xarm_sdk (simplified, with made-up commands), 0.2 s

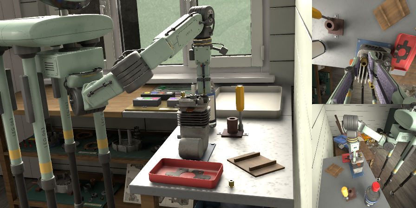R 563 260 234, 0 0 -100, 51 -86 0, 20. Base. Camera 1313 -813 536, -65 71 -26, 75 66 -8
arm.set_servo_cartesian([562.6, 260.0, 233.9, -179.8, 0.1, 30.8])
arm.set_gripper_position(139)
base.move(0.0, 0.0, 0.0)

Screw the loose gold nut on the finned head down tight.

arm.set_servo_cartesian([562.1, 260.8, 234.8, -179.9, -0.4, 47.8])
base.move(-0.1, 0.0, 0.0)
